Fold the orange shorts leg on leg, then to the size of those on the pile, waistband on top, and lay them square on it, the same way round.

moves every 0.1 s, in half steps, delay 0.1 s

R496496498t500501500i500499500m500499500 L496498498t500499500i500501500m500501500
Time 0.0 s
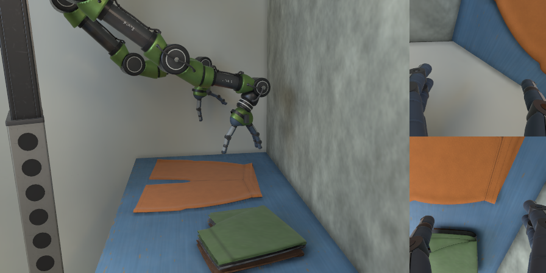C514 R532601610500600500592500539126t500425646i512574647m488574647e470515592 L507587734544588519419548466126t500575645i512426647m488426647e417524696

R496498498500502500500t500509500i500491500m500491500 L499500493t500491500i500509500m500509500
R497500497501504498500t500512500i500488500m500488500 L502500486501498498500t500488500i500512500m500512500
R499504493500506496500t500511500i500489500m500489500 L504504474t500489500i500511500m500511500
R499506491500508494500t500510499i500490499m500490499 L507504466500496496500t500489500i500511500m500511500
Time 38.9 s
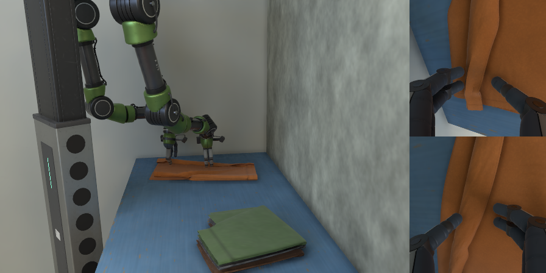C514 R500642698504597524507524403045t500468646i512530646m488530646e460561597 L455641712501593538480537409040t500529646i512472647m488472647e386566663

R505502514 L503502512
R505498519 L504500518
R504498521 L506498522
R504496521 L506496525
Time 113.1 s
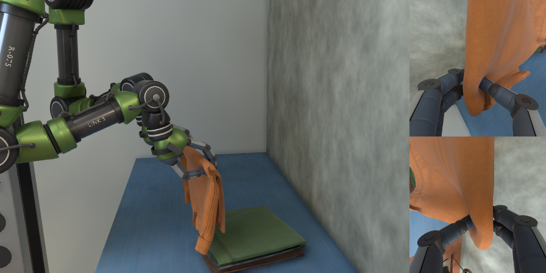C514 R497579485575562523558422522004t500492641i512512645m488514646e389547439 L483580530575562524442578478003t500508641i512487645m488489645e386553571

R500524512499498504500 L498524512497500504500
R500526512499498504500 L498526512497500504500
R500528512499500504500 L500528510497498505500
R502528509499500506500 L500526508
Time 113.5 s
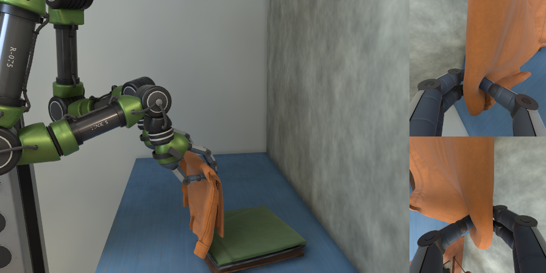C514 R497584487573564523560423523004t500492641i512512645m488514646e391548439 L483584531573564523440577477003t500508641i512487645m488489645e384552572

R505524507499500506500 L505524507499500506500
R507522505499498506500 L507522505499500506500
R511522504497500505500 L509522504497500505500
R513522505497500505500 L513522505497500505500
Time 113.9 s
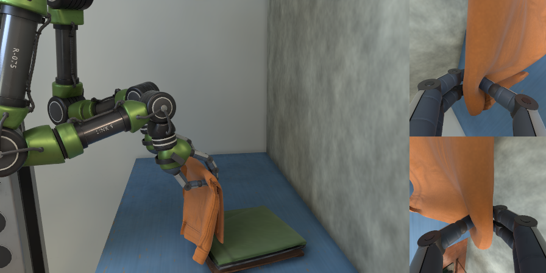C514 R498588488571567523562425524004t500492641i512512645m488514646e394549441 L484588533571567523438575476003t500508641i512487645m488489645e385553571

R517520505496500507500 L517522507497500505500
R517522505498500508500 L519520508498500508500
R521520506498500508500 L521522508498500508500
R523522507498500508500 L523520507496500507500
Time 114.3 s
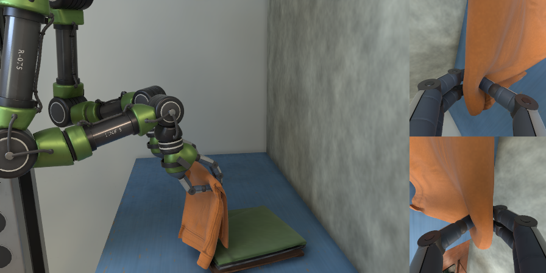C514 R501592489568570522565428525004t500492641i512512645m488514646e399551444 L487592534568570522435572475003t500508641i512487645m488489645e387553568

R525520509496500507500 L523520507496500507500
R523520509496500507500 L523520509496500507500
R523520509496500507500 L523520509498500508500
R523520509498500510500 L523520509498500510500
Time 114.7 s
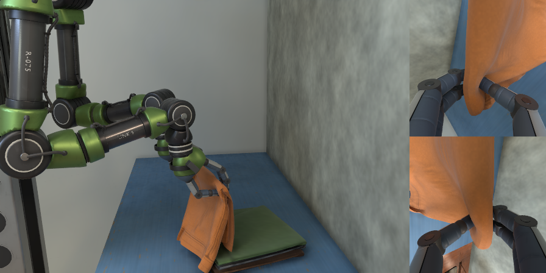C514 R506596490565573521568432526004t500492641i512512645m488514646e405552447 L491596535565573521432568474003t500508641i512487645m488489645e391554566

R523520509498500510500 L525520509498500510500
R525520509496500509500 L525522509496500509500
R527522507496498511500 L527522509496500509500
R531522508496498511500m500477489 L529522510496500511500
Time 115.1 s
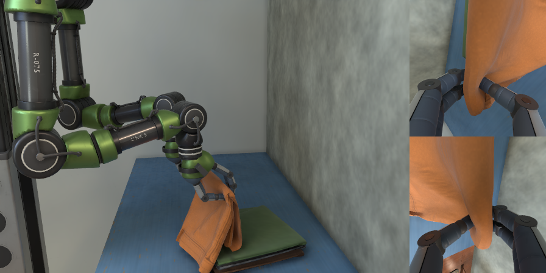C514 R510600492561577519572436527004t500492641i512512645m488514646e412553450 L495600536561577519428564473003t500508641i512487645m488489645e396554563

R531522510495500513500 L531522510495500513500
R533524511495500513500 L533524511495500513500
R533524511495500513500 L533524511495500513500
R533522511495500513500 L533522511495500513500
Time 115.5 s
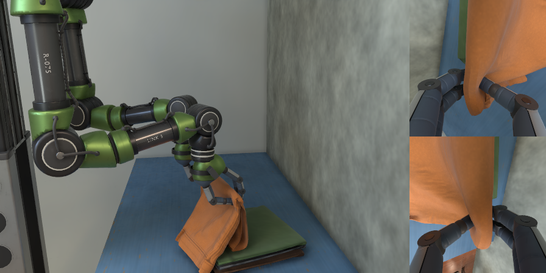C514 R515604493555582517577443529004t500492641i512512645m488513646e421554454 L501604538555582517423557471003t500508641i512487645m488489645e403554560

R531520510495500513500 L531520510495500513500
R529518510496500511500 L528520512498500512500
R525516509498500510500 L525516509498500510500
R519512506498500510500 L521512508498500508500
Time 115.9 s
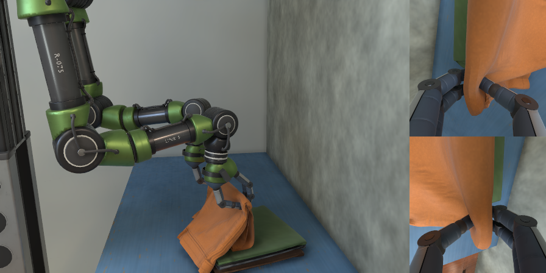C514 R521608495548586515581449530004t500492642i512512645m488513646e430553458 L506608540548586515419551470003t500508641i512488645m488489645e411553559

R513508505 L513510505496498507500
R509506504 L509506504
R504504503498500502500
hold
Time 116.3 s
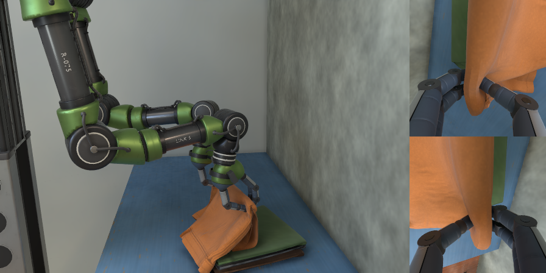C514 R524610496545588515583453530004t500492642i512512645m488513645e433553460 L509610541545588515417547469003t500508641i512488645m488489645e414552558

hold
hold
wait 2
L498498498
hold
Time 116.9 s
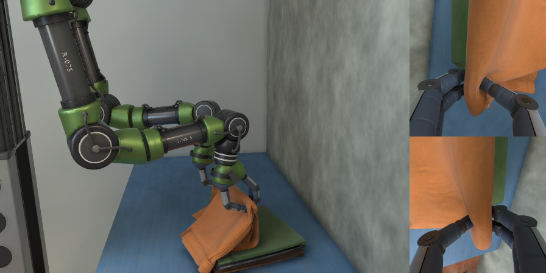C514 R524610496545588514583453531004t500492642i512512645m488513645e434553460 L509610541545588514417547469003t500508641i512488645m488489645e415552558

hold
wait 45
L496498499
R495498497 L494498499 B502500500
R491498496 L489498496 B504500500
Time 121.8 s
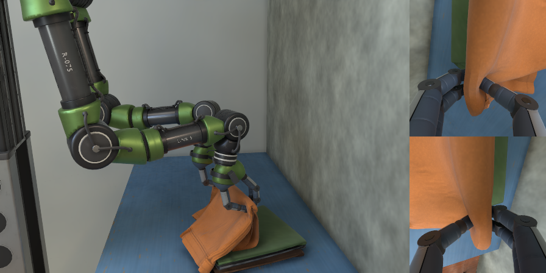C514 R524610496545588514583453531004t500492642i512512645m488513645e434553460 L509610541545588514417547469003t500508641i512488645m488489645e415552558

R485498495 L487500495 B506501500
R483498495 L483500493 B508501500
R477498491 L477500493 B510502500
R473498491 L471498490 B511502500
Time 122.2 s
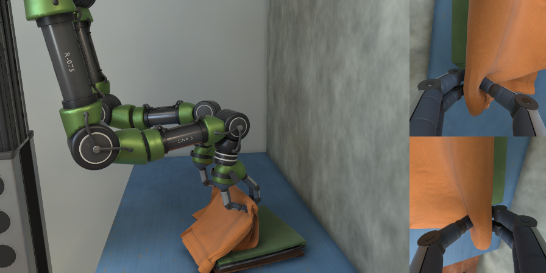C514 R524610496545588514583453531004t500492642i512512645m488513645e434553460 L510610541545588515418547469003t500508641i512488645m488489645e416553560

R468500487 L467498489 B512502501
R466498487 L466498487500502500500 B514502501
R462498484 L464498487 B515503500
R462498484 L462500486 B515503500
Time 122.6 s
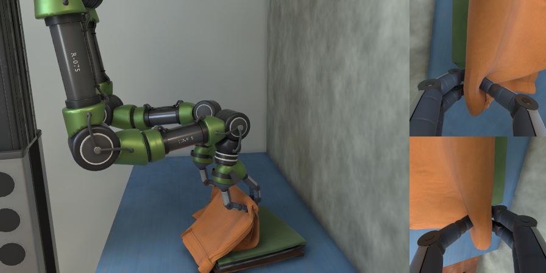C514 R524610496545588514583453531004t500492642i512512645m488513645e435554460 L510610541545588514417547469003t500508641i512488645m488489645e416553563

R460500486 L462498484 B516503500
R460498486 L458500485 B516503500
R460498486 L460498484 B516503500
R460498486 L460500486 B515502501
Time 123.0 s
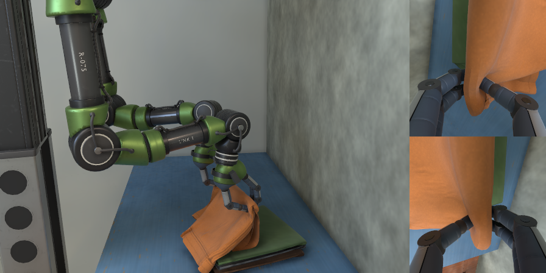C514 R525610496545588514583453531004t500492642i512512645m488513645e435554460 L510610541545588514417547470003t500508641i512488645m488489645e418554566

R462498486 L462498486 B515502501
R464498485 L464498487 B514503500
R466498485 L466498487 B513503500
R470500488 L470498488 B512502500
